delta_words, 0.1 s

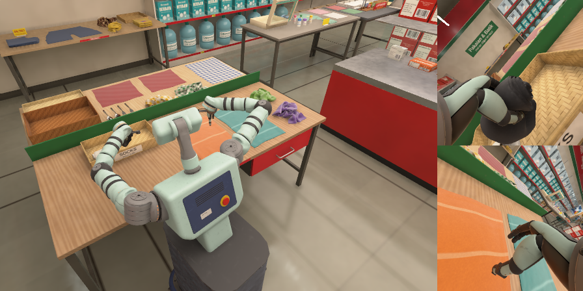R -46 912 1335, 0 100 0, 9 0 100, 59, tips 13 3 104, 18 75 106, 3 75 106. L -547 946 1223, -13 96 26, 43 29 -86, 21, tips 13 -17 104, 18 -51 106, 4 -51 106. Base. Camera 1814, 0 64 77, 100 0 0

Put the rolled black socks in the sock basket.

R right 0 open 1t500500500i500500500m500500500 L down 10 away 18 tipaway 0 close 3t500498500i500502499m500501500 B500500500
